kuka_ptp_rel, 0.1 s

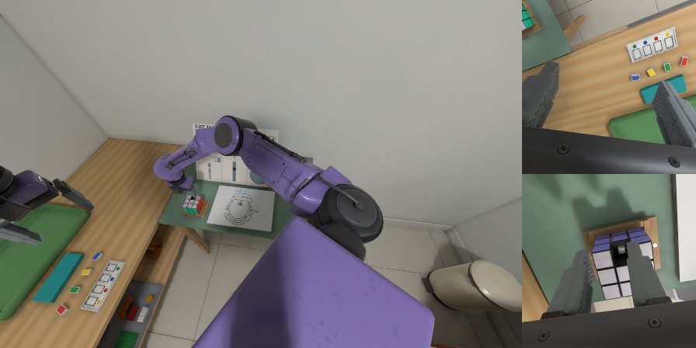R joints 97 9 36 58 -40 -61 -68, 618 -170 848, 5 -8 -100, -87 -50 0, 36. L joints 148 -5 17 81 17 -79 42, 551 112 1152, 0 0 -100, 0 100 0, 94. Torso joints 822. Base. Head -50 52. Camera 99 -57 1531, 39 -47 -79, -77 -64 0

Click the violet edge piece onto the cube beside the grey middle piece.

R: PTP_REL {A1 3.27, A2 2.90, A3 -3.06, A4 6.41, A5 -1.32, A6 3.66, A7 4.14}
